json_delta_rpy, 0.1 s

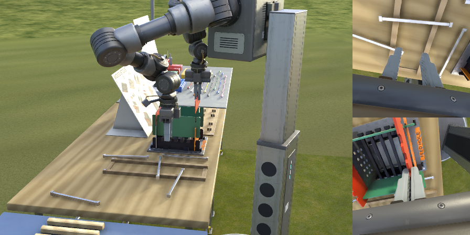R 260 -11 223, 0 -1 -100, -94 -35 0, 3. L 226 301 146, 0 0 -100, 35 -94 0, 33. Base. Camera -553 1608 708, 47 -83 -31, -87 -50 1

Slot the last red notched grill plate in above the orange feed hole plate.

{"right": {"position": {"x": -0.6, "y": 1.0, "z": -0.3}, "grip": 0.00}}
